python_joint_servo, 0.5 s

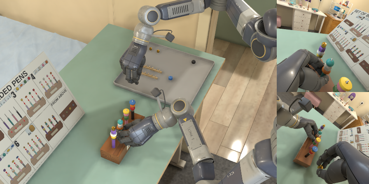R joints 56 93 -91 84 118 -61 -44, 524 -200 187, 0 0 -100, 42 91 0, 5, tips 15 36 124, 24 56 126, 6 56 126, -10 42 60, -22 40 54. L joints -3 35 -64 84 -31 -90 147, 558 -33 86, 74 -36 -57, -43 -90 0, 5, tips 16 -39 123, 21 -58 125, 4 -60 125, -12 -54 122, -27 -55 109. Torso joints 627. Base. Camera 393 808 1111, 9 -71 -70, -99 -12 0
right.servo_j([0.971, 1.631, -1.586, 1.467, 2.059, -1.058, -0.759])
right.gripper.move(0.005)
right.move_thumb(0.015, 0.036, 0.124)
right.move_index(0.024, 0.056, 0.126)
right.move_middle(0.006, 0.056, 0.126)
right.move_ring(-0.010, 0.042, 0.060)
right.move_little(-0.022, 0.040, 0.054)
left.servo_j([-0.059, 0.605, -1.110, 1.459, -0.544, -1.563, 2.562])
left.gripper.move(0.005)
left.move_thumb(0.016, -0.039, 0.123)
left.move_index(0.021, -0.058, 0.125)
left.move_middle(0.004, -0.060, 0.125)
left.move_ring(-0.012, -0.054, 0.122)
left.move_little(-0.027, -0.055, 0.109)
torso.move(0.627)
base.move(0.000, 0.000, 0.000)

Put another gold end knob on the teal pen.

right.servo_j([0.607, 1.598, -1.548, 1.200, 2.119, -1.218, -1.004])
right.gripper.move(0.000)
right.move_thumb(0.014, 0.042, 0.123)
right.move_index(0.023, 0.053, 0.125)
right.move_middle(0.006, 0.052, 0.124)
right.move_little(-0.021, 0.040, 0.055)
left.servo_j([-0.059, 0.605, -1.110, 1.459, -0.545, -1.561, 2.565])
left.gripper.move(0.000)
left.move_thumb(0.018, -0.052, 0.118)
left.move_index(0.020, -0.048, 0.121)
left.move_middle(0.005, -0.052, 0.121)
left.move_ring(-0.012, -0.054, 0.121)
left.move_little(-0.029, -0.055, 0.109)
